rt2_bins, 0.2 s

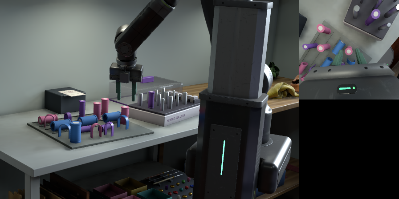R 148 451 107, 25 8 -96, 27 -96 -1, 40. Base. Camera -1404 -274 514, 90 37 -23, 39 -92 6

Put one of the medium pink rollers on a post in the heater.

0 126 128 120 126 128 128 161 128 128 128
